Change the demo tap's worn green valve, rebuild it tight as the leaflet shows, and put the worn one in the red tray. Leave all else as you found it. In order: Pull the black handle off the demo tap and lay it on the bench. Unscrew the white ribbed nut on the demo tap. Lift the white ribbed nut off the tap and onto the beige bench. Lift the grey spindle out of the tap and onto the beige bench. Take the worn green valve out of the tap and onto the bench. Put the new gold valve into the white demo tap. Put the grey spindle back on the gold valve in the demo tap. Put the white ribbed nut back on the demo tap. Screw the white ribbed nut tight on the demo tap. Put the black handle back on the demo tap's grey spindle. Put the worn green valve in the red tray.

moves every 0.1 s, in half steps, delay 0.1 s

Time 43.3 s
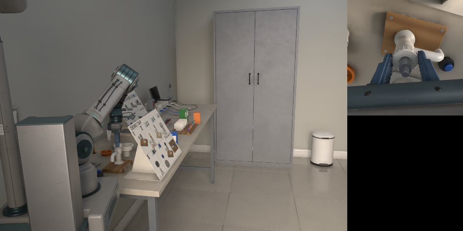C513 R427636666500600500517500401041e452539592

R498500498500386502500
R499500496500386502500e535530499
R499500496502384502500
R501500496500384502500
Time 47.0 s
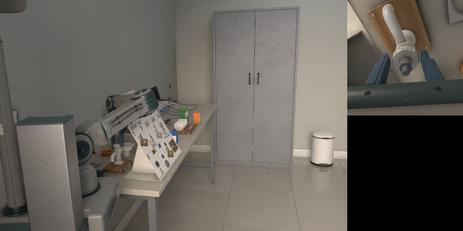C513 R427636666500600500423500564050e472565592

R500500500500614498500
R502500498500614498500e492478497
R502498500500614500500
R500500500500614500500
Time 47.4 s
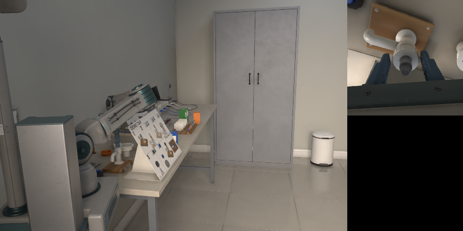C513 R427636666500600500496500600050e469560592

R500498500498616498500
R500500500498614498500e486478500
R500500500500614498500
R500500500500614500500
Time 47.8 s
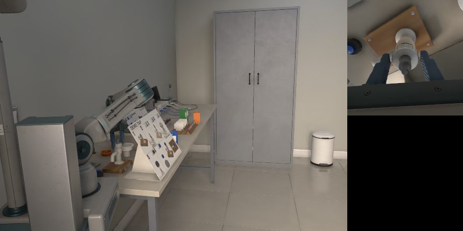C513 R427636666500600500571500570050e466554592

R500498500500614500500
R500500500500614498500
R500500500498614498500e480476499
R500498500498614500500
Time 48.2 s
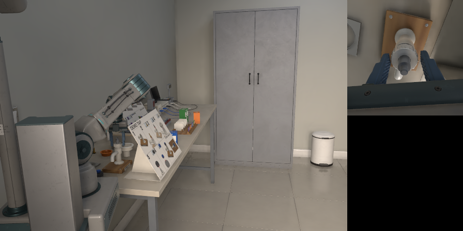C513 R427636666500600500600500494050e463548592

R500498500500614500500
R500500500500614498500
R500500500498614498500
R500500500498614498500
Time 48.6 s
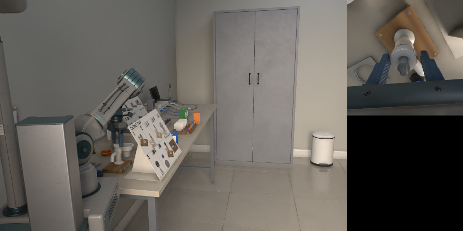C513 R427636666500600500563500422050e458543592

R500500500500614498500e476480500
R500498500500614500500
R500500500500612500500
R502500502500600500500
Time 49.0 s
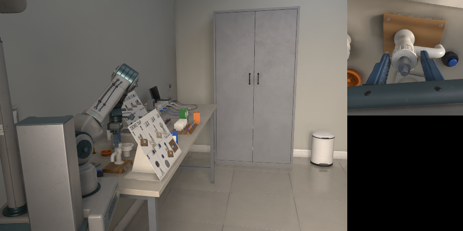C513 R427636666500600500484500401050e452538592

R500500500498582500500
R500498500498550500500
R500500500
hold
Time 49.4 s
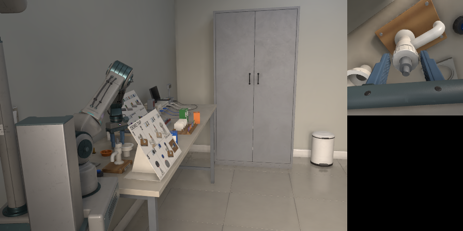C513 R427636666499600500432500427050e447535592

R500500498500500500480
hold
hold
hold
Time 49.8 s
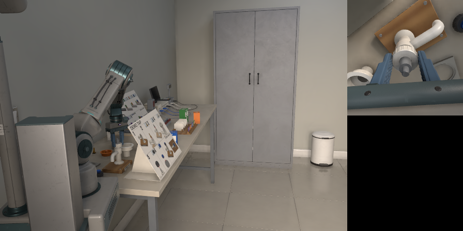C513 R427636666500600500431500428041e447535592

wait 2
R500500500500466500500
R500500500500430500500
R500500500502406500500
R500498500502394500500
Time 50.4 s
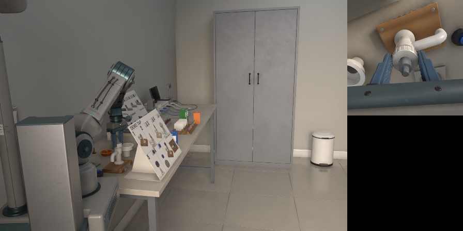C513 R427636666500600500458500409041e449536592

R500498500502388502500
R500498498502386502500
R498498498502386502500
R498498498502386502500
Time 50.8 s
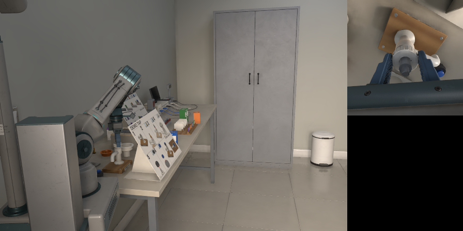C513 R427636666500600500537500407041e455541592

R499498496502386502500e533528499
R499498496502386502500
R501498496502386502500
R501498496499386504500
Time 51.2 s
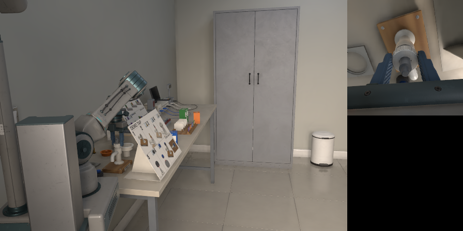C513 R427636667501600500594499465041e460546592

R501498494499386504500
R501498494499386504500
R501498494499386504500
R501498494498386502500e524534500
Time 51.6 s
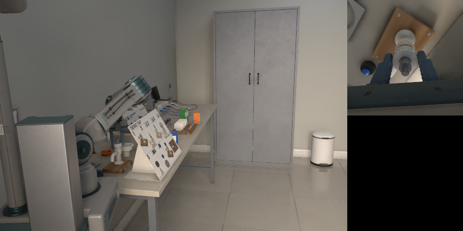C513 R427636667501600501589499546041e464551592

R503498494498384502500
R503498496498386502500
R503498496498386502500
R503496496498386502500
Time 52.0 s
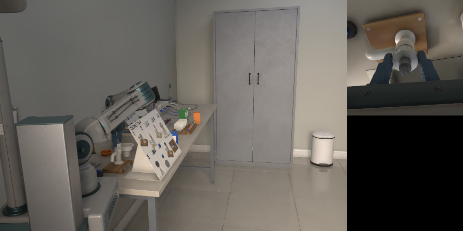C513 R427635666500600501525499597041e468557592

R503496496498386502500
R503496496498386502500
R502496498500386502500e510526501
R502496498500386502500
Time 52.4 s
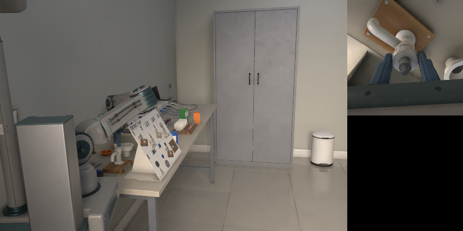C513 R427635666500600501445499584041e471562592

R502496498500386500500
R502496498500388500500
R502496500500398502500e508522499
R502496500502416502500
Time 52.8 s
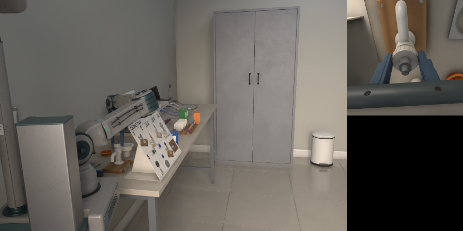C513 R427635666500600500402500517041e472566593

R500498500500450502500
R498500500500482500500
hold
R500500498
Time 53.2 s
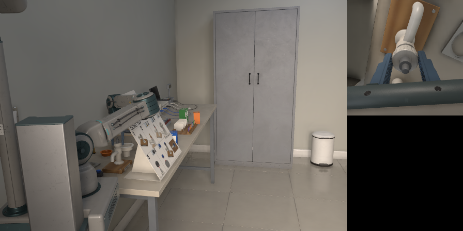C513 R427635666500600500401500487041e473569593

hold
R500492500
R500480500
R500468500
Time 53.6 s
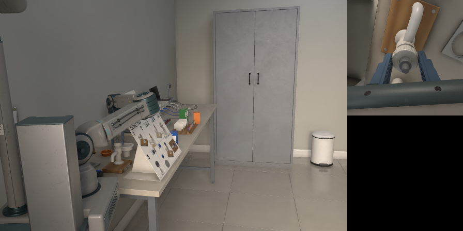C513 R427634666500600500401500487041e473568592

R500460500
R500452500
R498450500500504500500
R496456497500524500500
